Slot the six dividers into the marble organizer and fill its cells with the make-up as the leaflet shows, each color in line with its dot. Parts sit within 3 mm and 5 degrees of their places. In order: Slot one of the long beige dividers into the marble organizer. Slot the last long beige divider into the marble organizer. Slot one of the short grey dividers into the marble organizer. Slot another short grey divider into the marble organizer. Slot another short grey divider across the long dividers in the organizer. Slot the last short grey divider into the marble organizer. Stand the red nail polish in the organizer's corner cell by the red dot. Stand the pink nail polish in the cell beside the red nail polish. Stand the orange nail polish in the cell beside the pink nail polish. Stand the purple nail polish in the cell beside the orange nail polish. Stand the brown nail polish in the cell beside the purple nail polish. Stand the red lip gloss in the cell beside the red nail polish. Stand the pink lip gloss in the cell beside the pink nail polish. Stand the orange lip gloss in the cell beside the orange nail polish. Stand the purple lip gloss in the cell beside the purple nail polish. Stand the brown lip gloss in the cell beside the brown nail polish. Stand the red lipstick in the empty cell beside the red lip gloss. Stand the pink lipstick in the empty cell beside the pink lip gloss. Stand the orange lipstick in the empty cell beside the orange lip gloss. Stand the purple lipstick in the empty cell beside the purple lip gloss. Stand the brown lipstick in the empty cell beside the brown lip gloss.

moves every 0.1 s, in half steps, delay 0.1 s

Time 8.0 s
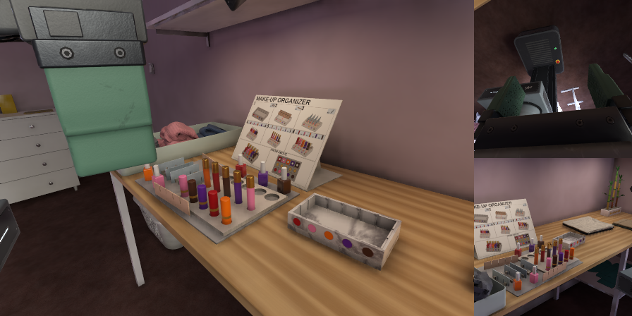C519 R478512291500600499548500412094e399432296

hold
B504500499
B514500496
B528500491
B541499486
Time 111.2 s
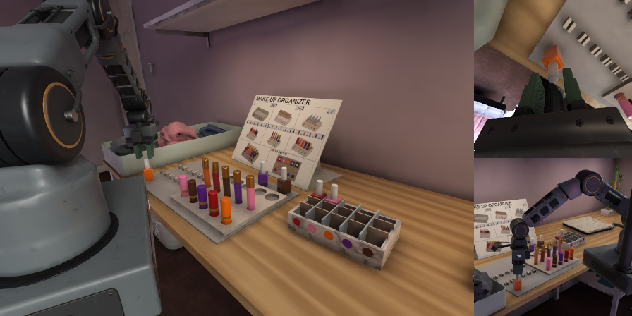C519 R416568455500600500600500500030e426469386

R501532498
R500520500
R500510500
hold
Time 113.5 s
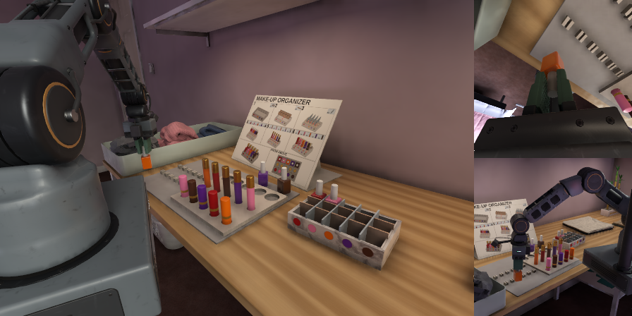C519 R416561455500600500600500501015e426467384

R542432477500494500500
R565444465498492499500
R582454456498492499500
R593468449500492500500
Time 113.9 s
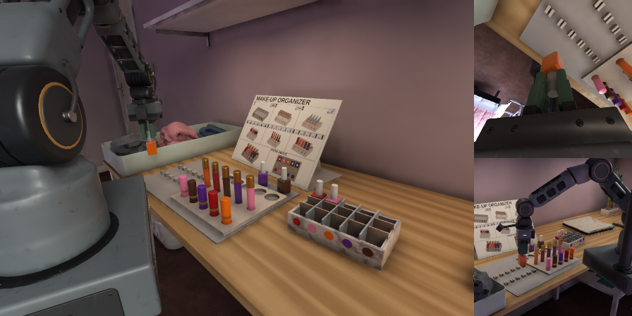C519 R427548449501600500600499507015e431456376

R597480447500492500500
R597488447498492499500
R598492448498490499500
R600496447500490500500
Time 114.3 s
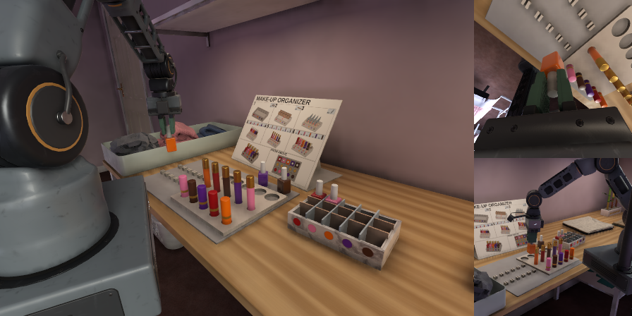C519 R447543438500600500599500512015e439448367

R600498447500492500500
R598498446498492499500
R598498446498492499500
R600496447500492500500
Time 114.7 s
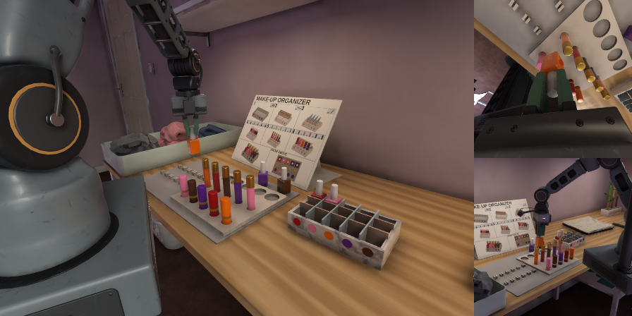C519 R468543426500600500598500519015e447444360

R600496447500490500500
R600498447500490497500
R600498447500492497500
R600498447498492499500
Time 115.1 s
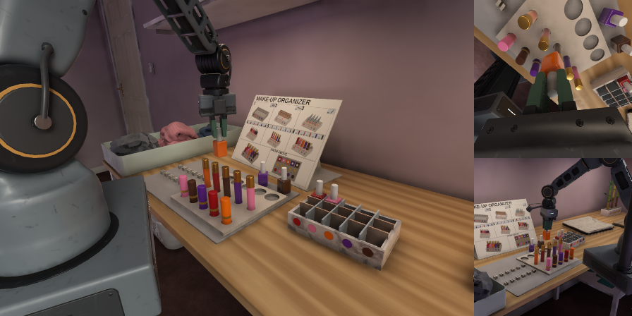C519 R489542415500600500597500525015e454442355

R600498447500492500500
R600498447500490500500
R600498447498490499500
R600496447498492499500
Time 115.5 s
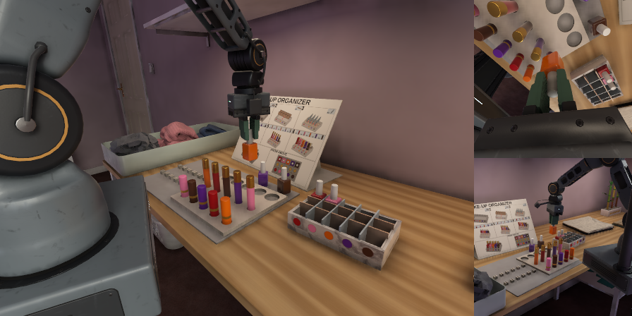C519 R510542403499600500595501532015e463443351

R600498447498492499500
R600498447501492498500
R598498448501492498500
R598500448498492499500
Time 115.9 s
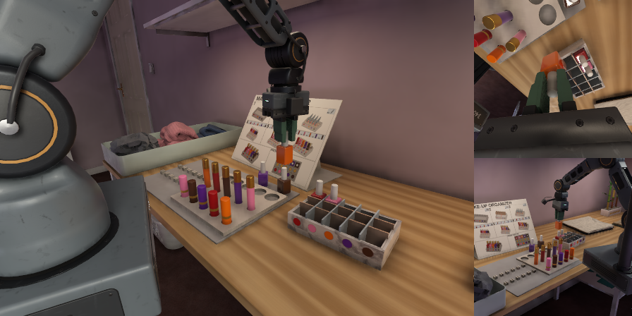C519 R531541392500600500593500537015e472446348

R600502447498492499500
R596506449500492500500
R587510452500492500500
R573516461498492499500
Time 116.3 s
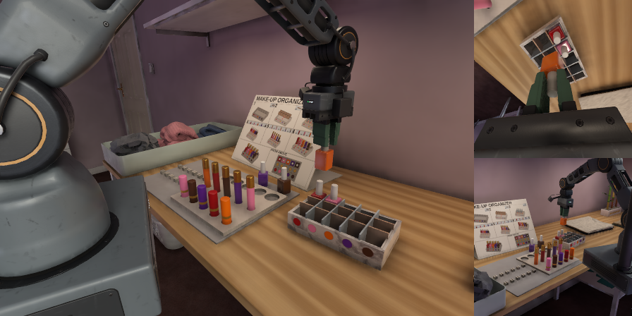C519 R551542380499600500590501543015e483452345

R558520470500494497500
R538522479
R523524488
R511520496
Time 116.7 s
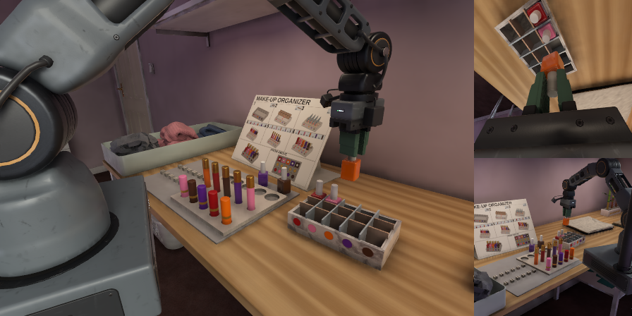C519 R562547374500600499589500546015e491459344

R503514500
hold
hold
R500500500
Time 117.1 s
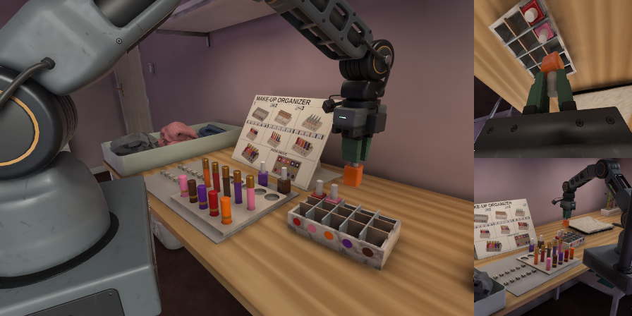C519 R563549374500600499589500546015e493461344

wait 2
R500508500
R500520500
R500538500
R500550500
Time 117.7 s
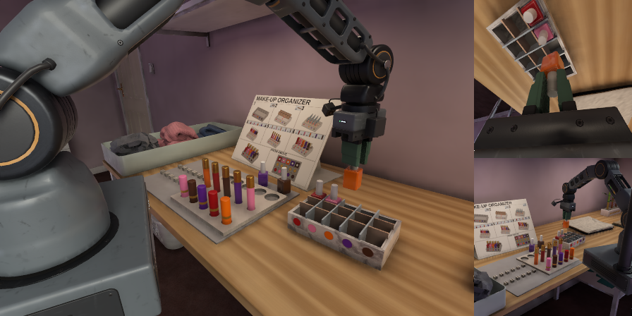C519 R563552374500600499589500546015e493462344

R500560500
R500566500
R500560500
R500550500
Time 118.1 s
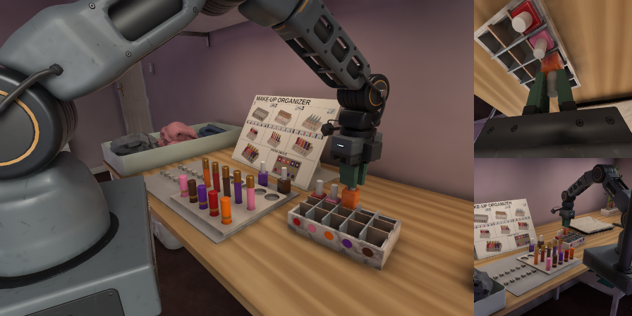C519 R563565374500600499589500546015e497468346

R500536500
R500524500
R500514500
R500510500
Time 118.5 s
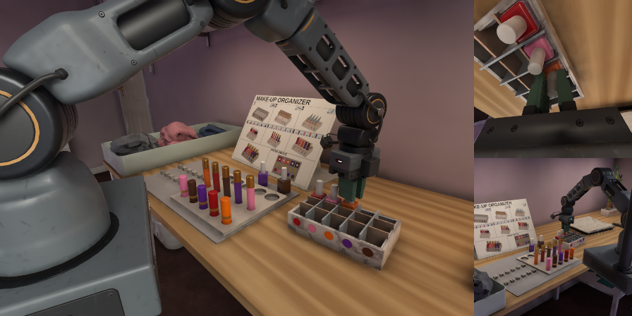C519 R563572374500600499589500546015e499472347

hold
hold
R500502500500500500515
hold
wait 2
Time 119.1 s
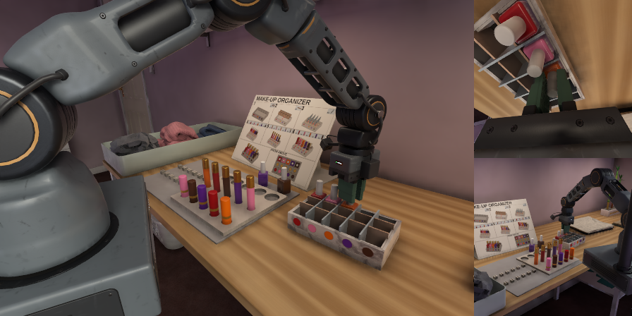C519 R563573374500600499589500546015e499473347

hold
hold
hold
hold
R500492500
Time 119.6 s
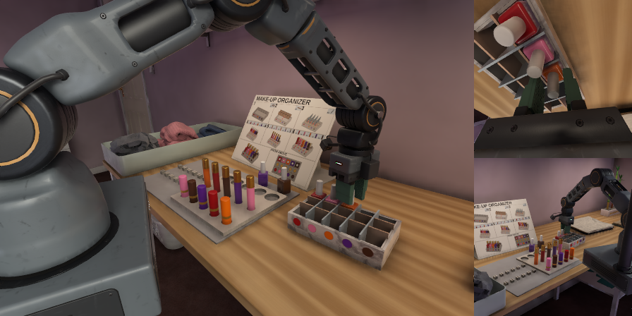C519 R563573374500600499589500546030e500473347

R500482500
R500468500
R497460503
R490462512500498500500
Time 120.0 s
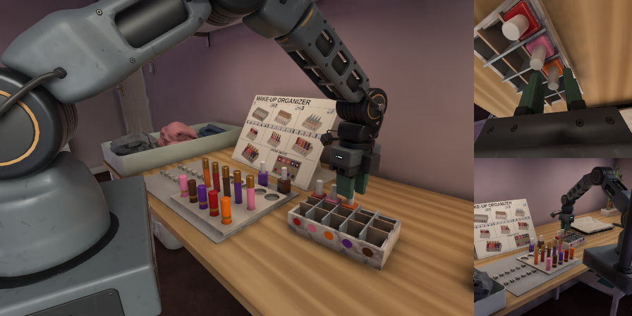C519 R563569374500600499589500546030e498471347

R480470525500494500500
R469476542500492500500
R458478556500490500500
R446482570500488500500
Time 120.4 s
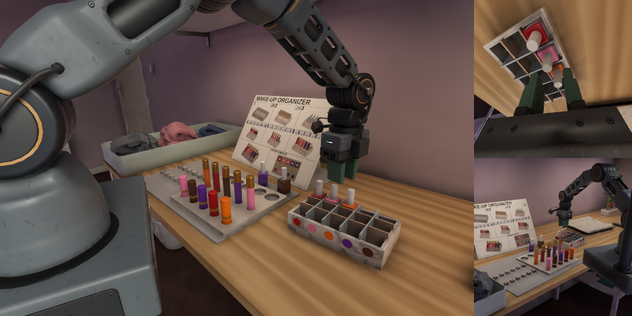C519 R558562381500600499587500550030e495466348

R440486577500486500500
R436490582500486500500
R435492584502486501500
R436494582502484501500
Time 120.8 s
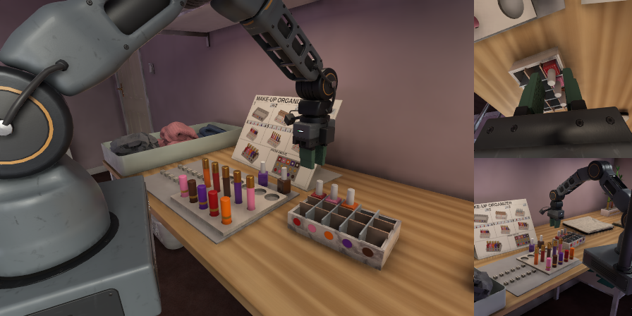C519 R545560397501600499581500558030e488463355

R436494582500484500500
R436498582500486500500
R436500582502486501500
R441506576500486503500
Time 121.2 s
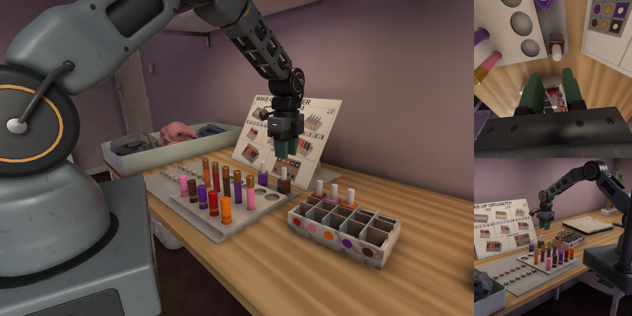C519 R531559415501600499574500567030e481463363

R446508567500488500500
R456516554500490500500
R469518542500492500500
R481522526
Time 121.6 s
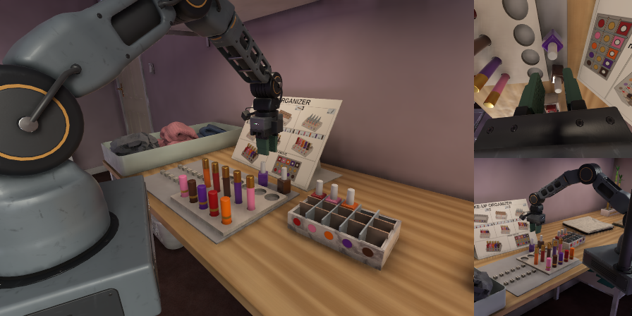C519 R521561429500600499568500573030e476466371

R487522516
R493518505
R499512502
hold
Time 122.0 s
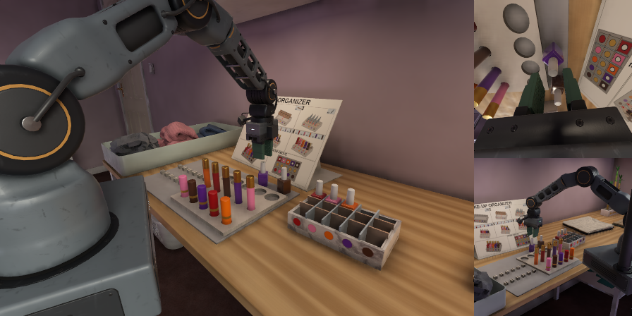C519 R519565432500600499568500574030e476470374

hold
R500500500
hold
R500502500
R500512500
R500524500
